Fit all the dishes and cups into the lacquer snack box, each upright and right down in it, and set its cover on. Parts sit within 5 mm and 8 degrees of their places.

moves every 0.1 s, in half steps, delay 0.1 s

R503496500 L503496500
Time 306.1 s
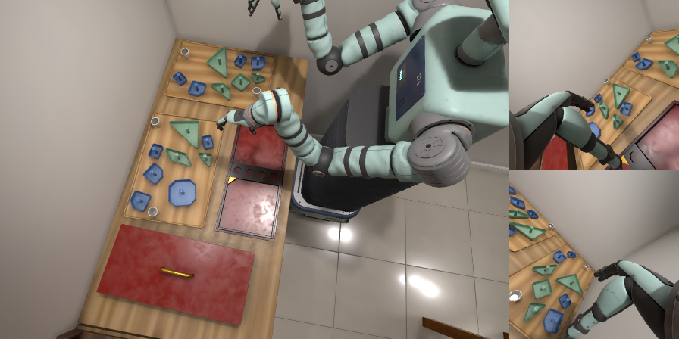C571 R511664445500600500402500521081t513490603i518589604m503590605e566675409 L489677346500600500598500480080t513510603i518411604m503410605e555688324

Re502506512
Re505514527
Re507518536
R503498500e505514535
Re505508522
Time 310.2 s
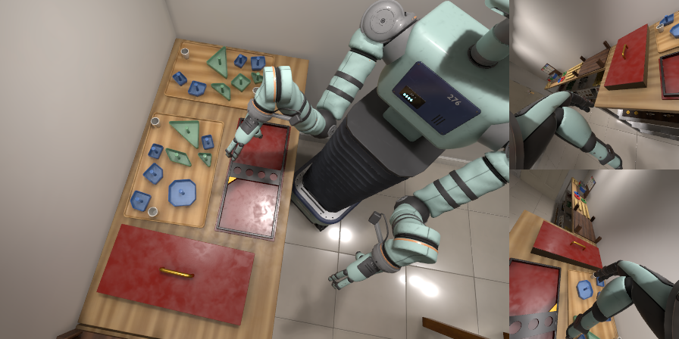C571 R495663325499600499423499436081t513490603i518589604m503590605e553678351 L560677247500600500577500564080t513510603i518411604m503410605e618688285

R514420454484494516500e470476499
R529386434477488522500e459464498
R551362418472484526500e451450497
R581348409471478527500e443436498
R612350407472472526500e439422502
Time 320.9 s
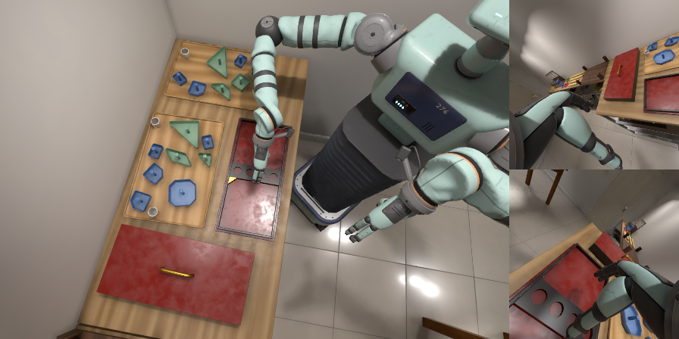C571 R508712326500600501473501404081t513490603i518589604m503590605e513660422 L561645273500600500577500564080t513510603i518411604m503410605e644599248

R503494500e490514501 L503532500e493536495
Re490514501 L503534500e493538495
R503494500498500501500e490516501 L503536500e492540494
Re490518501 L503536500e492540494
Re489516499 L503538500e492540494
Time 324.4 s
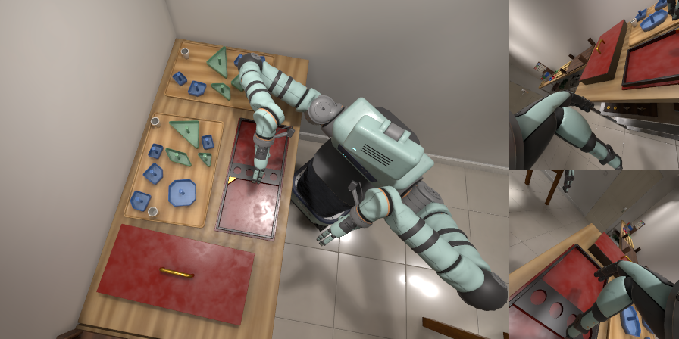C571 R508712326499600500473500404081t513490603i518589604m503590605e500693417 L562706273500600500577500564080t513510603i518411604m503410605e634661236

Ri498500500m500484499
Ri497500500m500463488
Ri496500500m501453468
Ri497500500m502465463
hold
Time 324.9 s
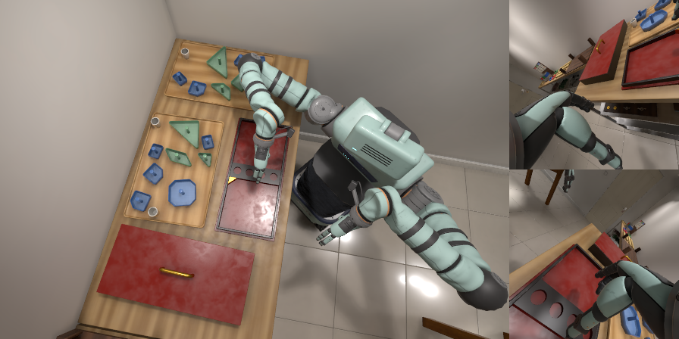C571 R508712326500600500473500404063t513490603i514589604m504541577e499693417 L562706273500600500577500564080t513510603i518411604m503410605e634661236

Ri499500500m501496488
Rm500498494
Ri500499500m500500496
R497498503502504499500t500506501i500494501m500500497
R492498506502508499500t500511501i500489501
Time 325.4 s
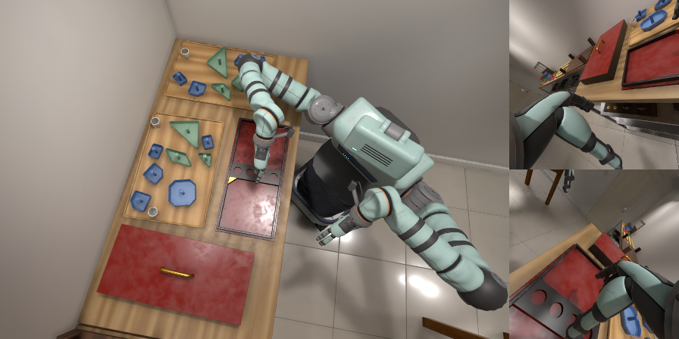C571 R507712326500600500471500404058t513491604i513586605m505537563e500693417 L562706273500600500577500564080t513510603i518411604m503410605e634661236

R477498519500518500500t500512501i500485501
R454498533500532500500t500512500i500487500
R436496545500544500500t500512500i500488500
R427498553500552500500t500512500i500488500
R421498555500554500500t500512500i500488500
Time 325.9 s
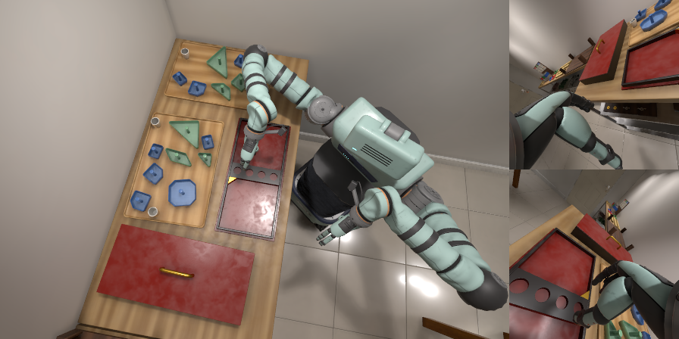C571 R491712337501600500437501422026t513511605i513564605m505536563e507689426 L562706274500600500577500564080t513510603i518411604m503410605e634661236

R421498555501556502500t500510500i500495500
R421498555501556502500t500505500i500498500
R421498555501556502500t500506499i500490498m500500499
R421498555501556502500t500501500i500497500m500501500
R421498555501556502500t500504499i500496499m500501500
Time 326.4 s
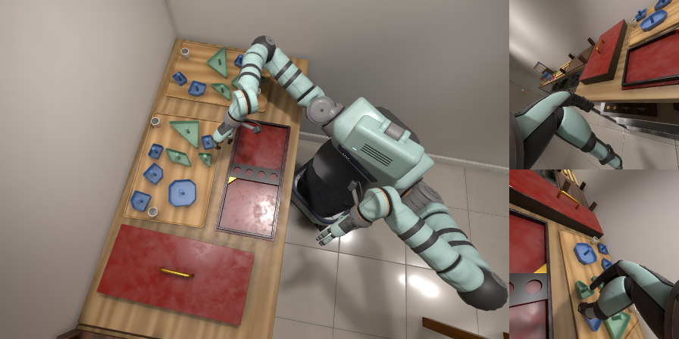C571 R471712351501600500408501460013t513520604i513555605m505537562e511687431 L562706273500600500577500564080t513510603i518411604m503410605e633661236

R421498555501556502500t501515496i502488496m500500498
R421500555501556502500t500501500i500502500m500499500
R421514555501556502500t500503500i500498500m500499500
R421534555501556502500t499493502i498509502m500500501
R426548551501554502500i499505501
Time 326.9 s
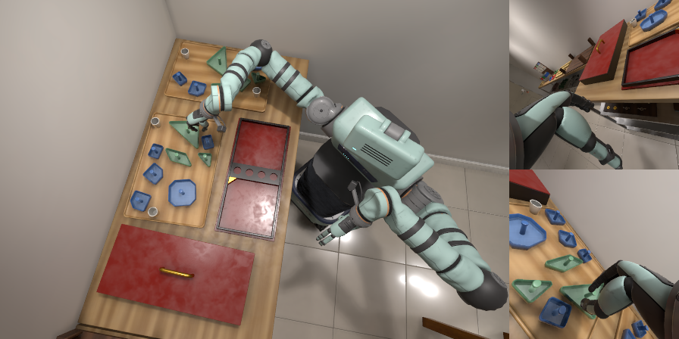C571 R448716367501600499401501512007t513525604i513553604m505536562e507690428 L562706273500600500577500564080t513510603i518411604m503410605e633661236

R433554545501548502500
R450546534501536502500
R474532519501520502500
R491516508501510502500
hold
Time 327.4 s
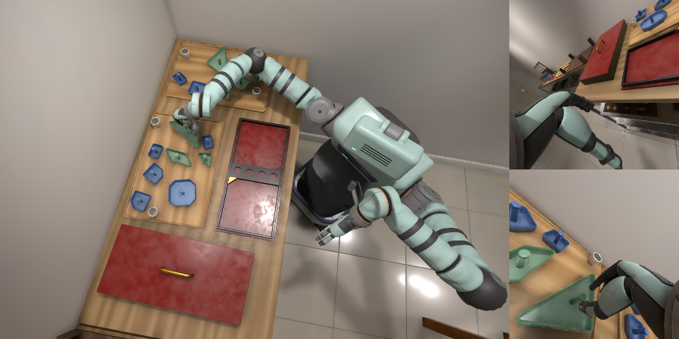C571 R436727375501600499408501540013t512521604i513557605m505537562e504695425 L562706274500600500577500564080t513510603i518411604m503410605e634661236

hold
hold
Re499496496
Re502486496
hold
Re501488494
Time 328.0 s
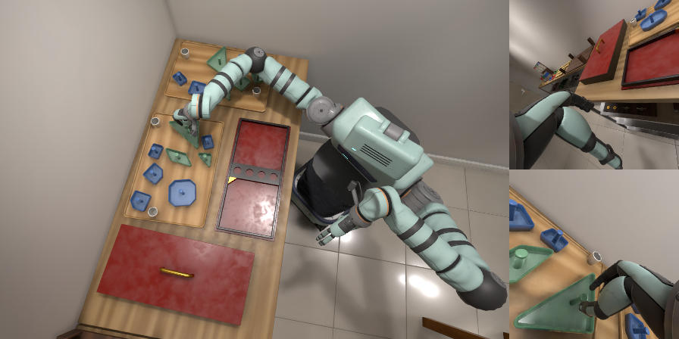C571 R436727375501600499408501540013t512521604i513557605m505537562e504692425 L562706273500600500577500564080t513510603i518411604m503410605e634661236

R503498500
Re502484493
hold
Re502484493
hold
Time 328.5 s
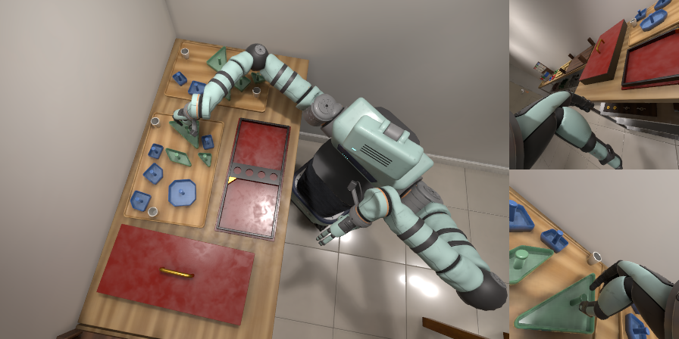C571 R436727375501600499408501540013t512521604i513557605m505537562e505688424 L562706273500600500577500564080t513510603i518411604m503410605e633661236

Re501488494
hold
hold
hold
hold
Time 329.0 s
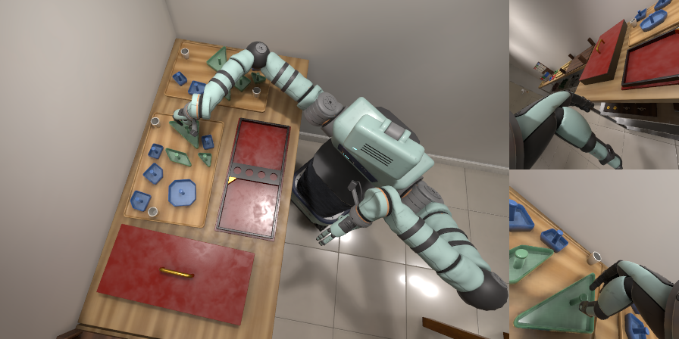C571 R436727375501600499408501540013t512521604i513557605m505537562e506687424 L562706274500600500577500564080t513510603i518411604m503410605e633661236

R504504499
R504512499t500502500i500499500
R503518500t500504500i500498500
R503520500t501507499i501496499m500500498
R503514500t500504500i500497500m500500501
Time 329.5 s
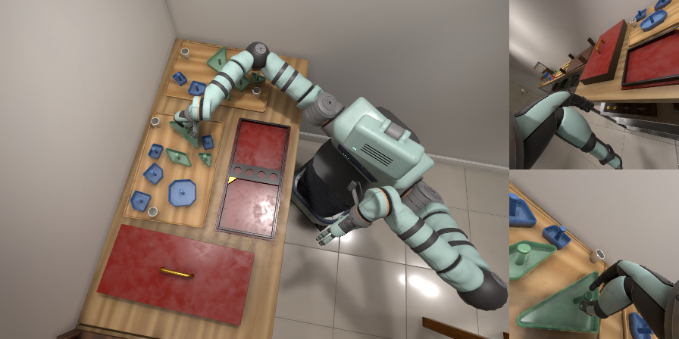C571 R436732375501600499408501540009t513524604i513555605m505537562e506687424 L562706274500600500577500564080t513510603i518411604m503410605e633661236

R503508500t500504500i500497500m500500501
hold
Rt500504500i500497500
Rt500504500i500497500
Rt500504500i500497500
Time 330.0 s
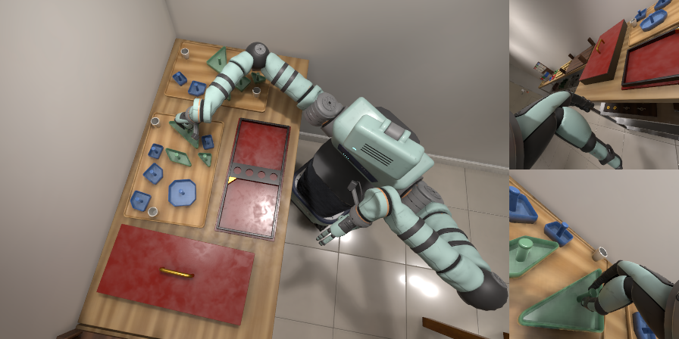C571 R436733375501600499408501540003t513529605i513552605m505537562e506688425 L562706274500600500577500564080t513510603i518411604m503410605e634661236

Rt500502499i500499499
R503484500t501505498i501495498m500500498
R503468497t501506498m500500497
R505446496i501494499
R508426494500498503500m500500497
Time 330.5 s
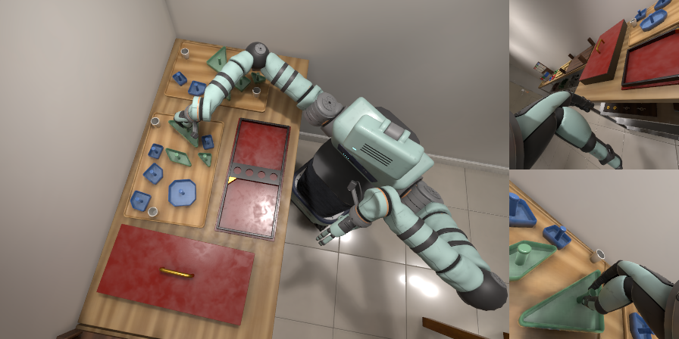C571 R436727374501600499408501540001t513530604i513551605m505537560e506687424 L561706274500600500577500564080t513510603i518411604m503410605e634661236

R521428475500494503500t500505498m500500497e496482483
R536440452500492500500t500506498e494476474
R548464429502488499500m500500497
R556484414500484500500
R561494410500484500500
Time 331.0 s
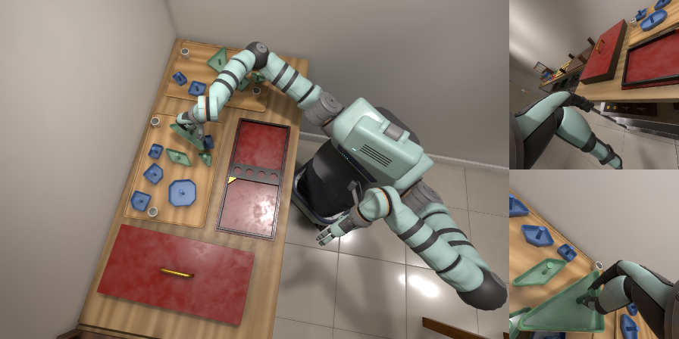C571 R447715357500600500404500529001t513530604i513551605m506537556e504682419 L562706273500600500577500564080t513510603i518411604m503410605e633661236

R561496410500484500500m500501498
R562496409500484500500
R562496409499484498500
R561496410499484498500
R561496410500484500500
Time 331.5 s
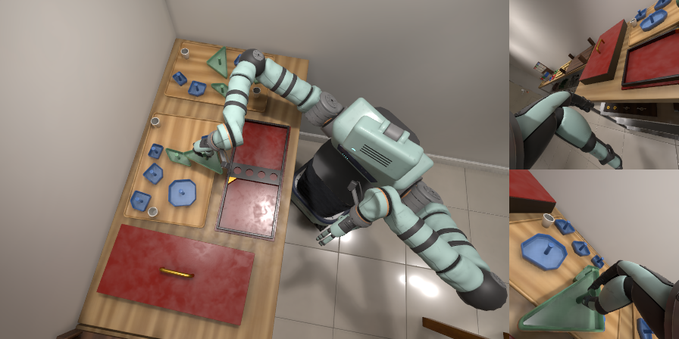C571 R464716332500600500401500514002t513530604i513551605m506538554e500676405 L562706273500600500577500564080t513510603i518411604m503410605e633661236

R562494409500482500500e495474429
R561494410499482498500
R562496412497484500500
R562496412498484501500
R559494412500484500500
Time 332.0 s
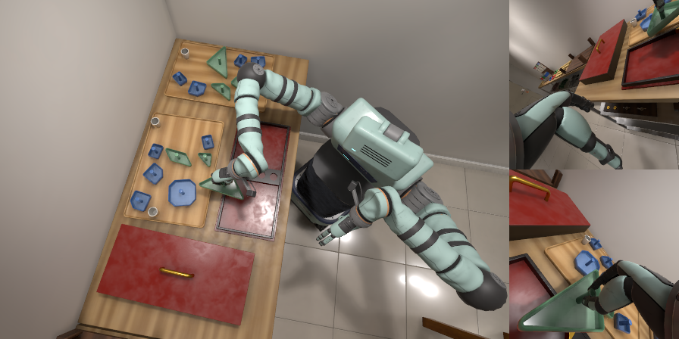C571 R479716309499600500400499500002t513530604i513551605m506538554e500670384 L562706273500600500577500564080t513510603i518411604m503410605e633661236

R559496412500484500500
R559502412498484501500
R556508417497484500500
R546526436499488498500
R531544456500492500500
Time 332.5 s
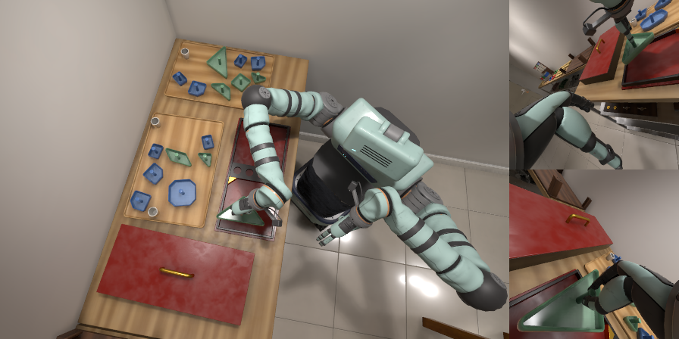C571 R493719286500600500401500486002t513530604i513551605m506538554e504669363 L562706273500600500577500564080t513510603i518411604m503410605e633661236

R516540479498494501500
R506524495
R501508502
hold
hold
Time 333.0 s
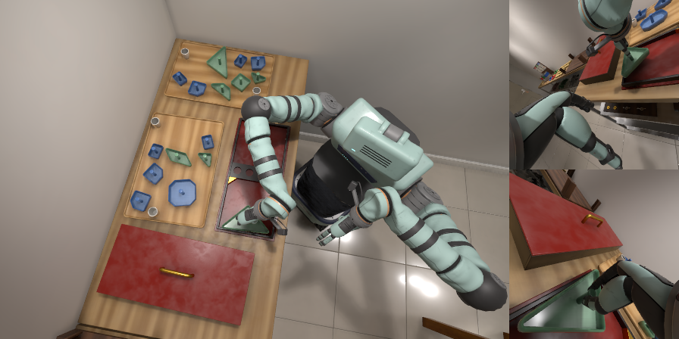C571 R495726282499600500401499483002t513530604i513551605m506538554e504672360 L562706273500600500577500564080t513510603i518411604m503410605e634661236

hold
hold
hold
R499496506
hold
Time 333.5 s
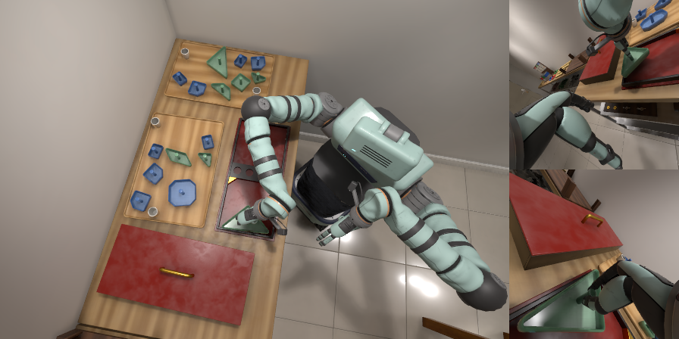C571 R495726283499600500401499483002t513530604i513551605m506538554e503672360 L562706273500600500577500564080t513510603i518411604m503410605e634661236

Rt502506499i501494498
hold
hold
R504496505491506502500
R506498508484512506500
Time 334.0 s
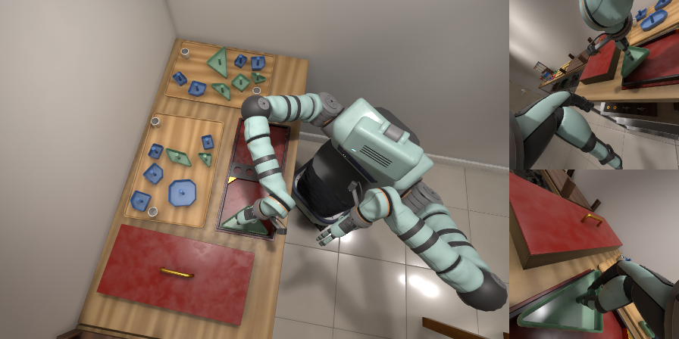C571 R495726283499600497401498485002t514530605i514551605m506538554e503672361 L562706273500600500577500564080t513510603i518411604m503410605e634661236

R506500508
R505502503497502503500
R501508502
R501514502
R501516502
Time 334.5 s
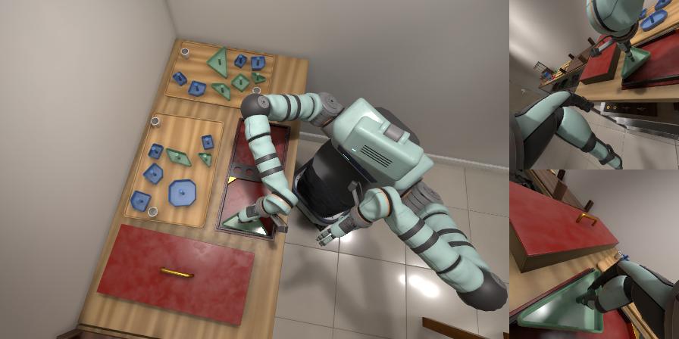C571 R496729283496600493401495489002t514530605i514551605m506538554e503672361 L562706273500600500577500564080t513510603i518411604m503410605e634661236

R501516502
R501512502
R501508502
R501508502
hold
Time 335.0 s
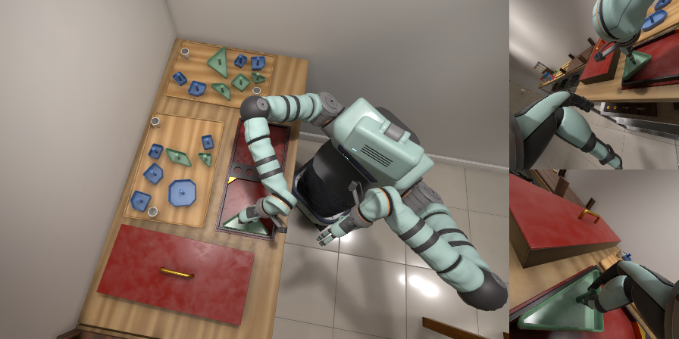C571 R496732283496600493401495489001t514530605i514551605m506538554e502674361 L562706273500600500577500564080t513510603i518411604m503410605e633662236

hold
hold
hold
Rt499505498
Rt500503499i500497499
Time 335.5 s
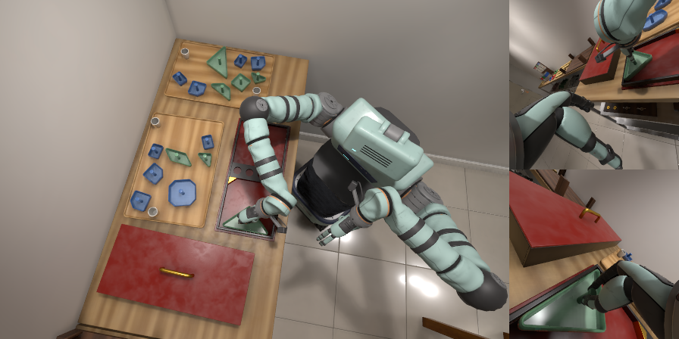C571 R496732283496600493401495489002t514530605i514551605m506538554e502674361 L562706273500600500577500564080t513510603i518411604m503410605e634661236

Rt501500500i500501500
Rt500499500
Rt500499500i500502500
Rt500498500i500502500
Rt500497500i500503500
Rt500492500i500505500m500499503
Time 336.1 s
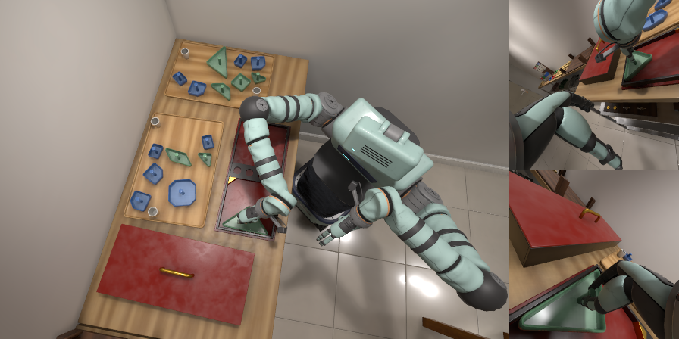C571 R496732283496600493401495489007t514527605i514555605m506538554e502674361 L562706273500600500577500564080t513510603i518411604m503410605e634661236

Rt499493500i499503500m500499505
Rm500499506
Rm500500505
R501490502m500500502
R501480502m500500502
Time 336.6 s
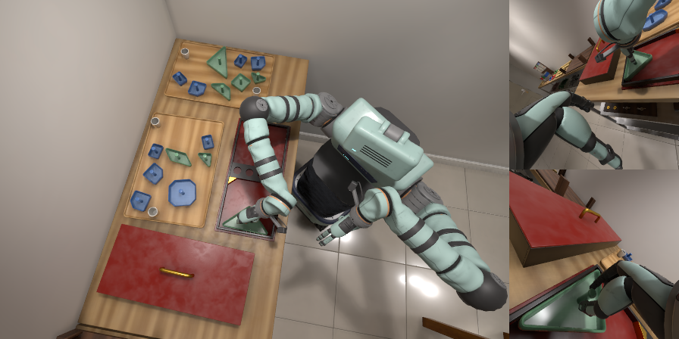C571 R496732283496600493401495489013t513521605i513557605m506537561e502674361 L562706273500600500577500564080t513510603i518411604m503410605e634661236

R495468507
R484458516
R466464531
R440482550502500499500
R423494561
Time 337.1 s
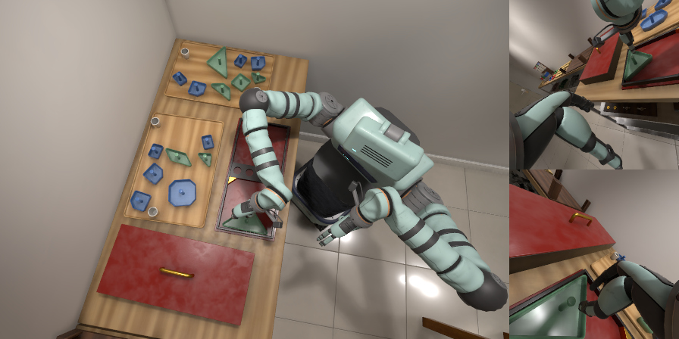C571 R485724291497600493401496489013t513521605i513557605m506536562e500673370 L562706273500600500577500564080t513510603i518411604m503410605e634661236

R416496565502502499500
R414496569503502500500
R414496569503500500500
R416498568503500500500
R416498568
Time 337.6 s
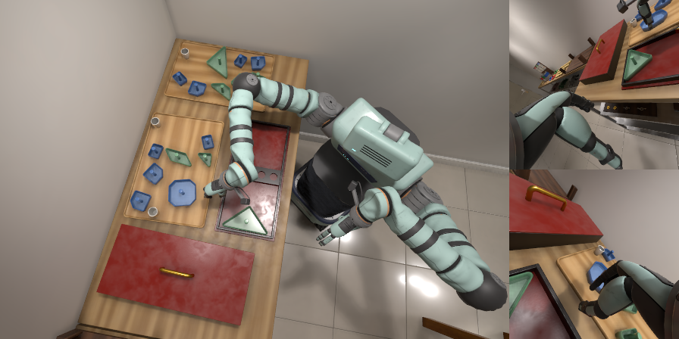C571 R464724308498600495401497489013t513521605i513557605m506536562e496679388 L562706273500600500577500564080t513510603i518411604m503410605e634661236

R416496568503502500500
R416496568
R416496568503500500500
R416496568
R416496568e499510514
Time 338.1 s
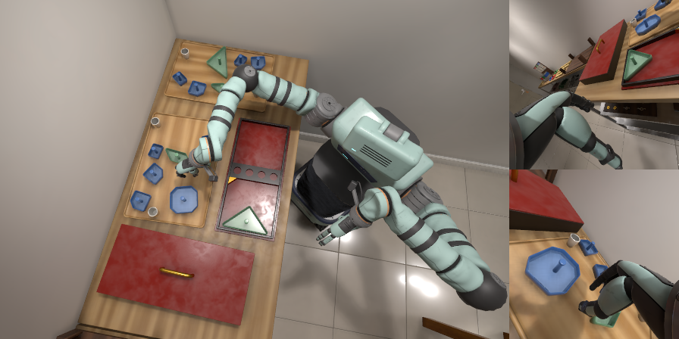C571 R439724327499600497401499490013t513521605i513557605m506536562e495685399 L562706273500600500577500564080t513510603i518411604m503410605e634661236

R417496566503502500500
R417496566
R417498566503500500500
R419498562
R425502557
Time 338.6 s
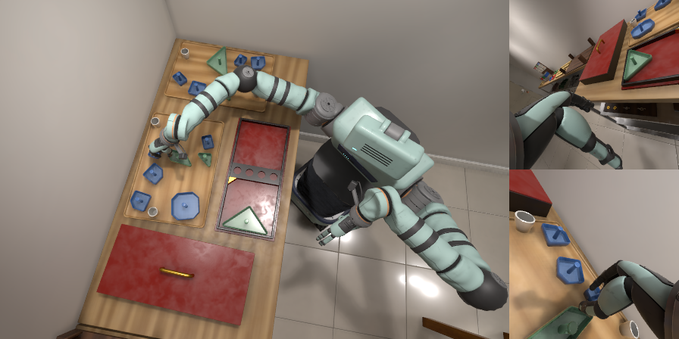C571 R415725346500600499400500490013t513521605i513557605m506536562e494689399 L562706273500600500577500564080t513510603i518411604m503410605e634661236

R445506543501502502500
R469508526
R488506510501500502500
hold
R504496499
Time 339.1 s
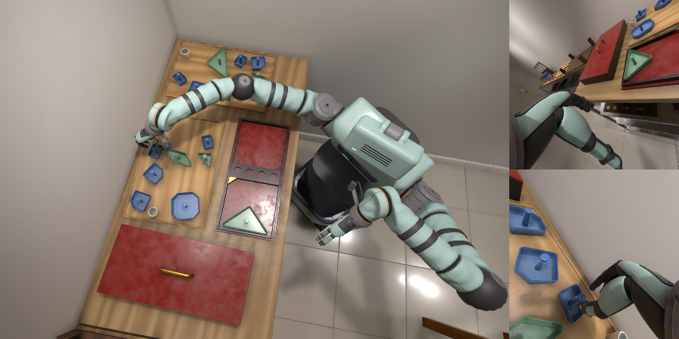C571 R406727353500600500400500491013t513521605i513557605m506536562e493692395 L562706273500600500577500564080t513510603i518411604m503410605e634661236

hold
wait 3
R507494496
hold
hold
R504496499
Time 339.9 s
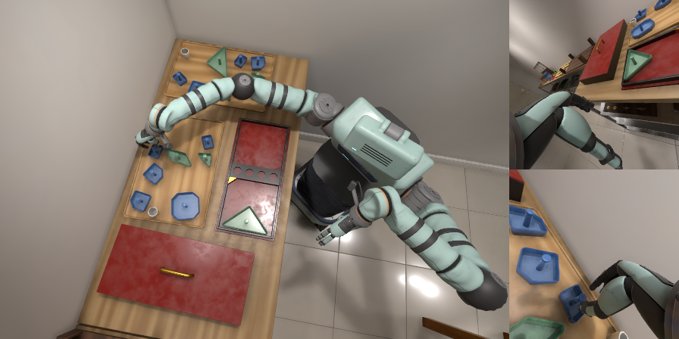C571 R407727352500600500400500491013t513521605i513557605m506536562e493691395 L562706274500600500577500564080t513510603i518411604m503410605e634661236

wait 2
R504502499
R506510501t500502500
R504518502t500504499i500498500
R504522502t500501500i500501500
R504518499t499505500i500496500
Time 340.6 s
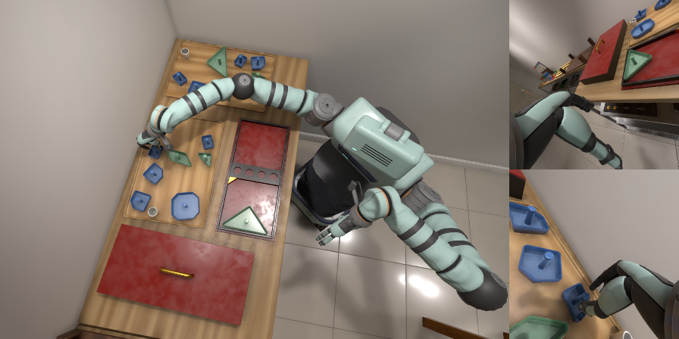C571 R407731352500600500400500491011t513523604i513557605m506536562e492693396 L562706274500600500577500564080t513510603i518411604m503410605e634661236

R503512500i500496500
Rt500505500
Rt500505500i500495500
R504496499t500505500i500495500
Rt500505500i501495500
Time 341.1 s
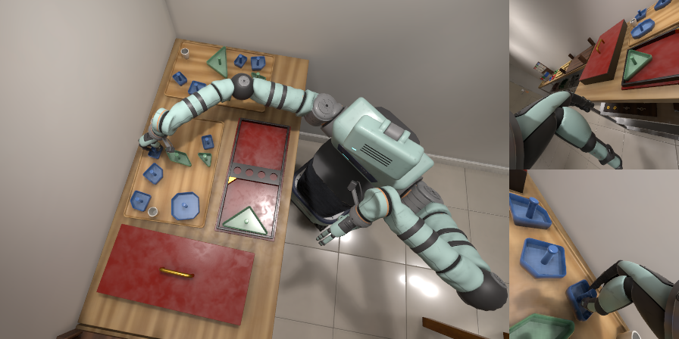C571 R407733352500600500400500491003t513528605i513552605m506536562e492694396 L562706274500600500577500564080t513510603i518411604m503410605e634661236

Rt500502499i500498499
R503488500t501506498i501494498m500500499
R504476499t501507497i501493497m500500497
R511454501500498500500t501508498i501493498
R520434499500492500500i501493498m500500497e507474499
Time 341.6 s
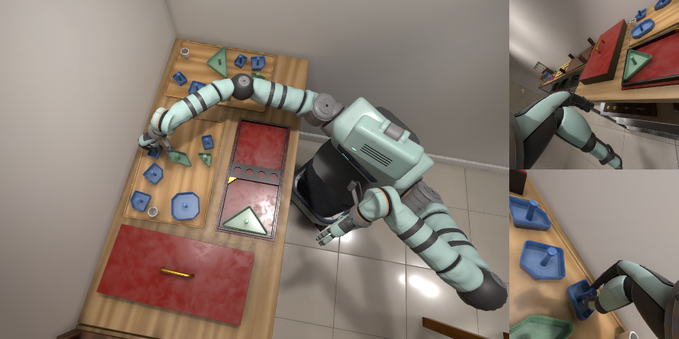C571 R407729352500600500400500490001t513530604i513550605m506537560e493692396 L561706273500600500577500564080t513510603i518411604m503410605e634661236

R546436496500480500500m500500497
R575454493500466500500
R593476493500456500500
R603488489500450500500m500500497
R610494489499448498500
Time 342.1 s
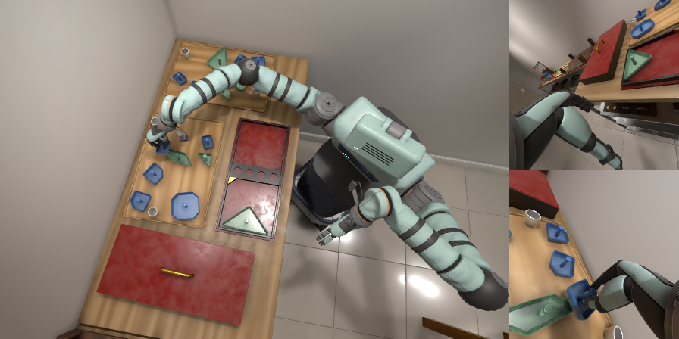C571 R424719351499600500407499463001t513530605i513551605m506537557e499687413 L562706274500600500577500564080t513510603i518411604m503410605e634661236

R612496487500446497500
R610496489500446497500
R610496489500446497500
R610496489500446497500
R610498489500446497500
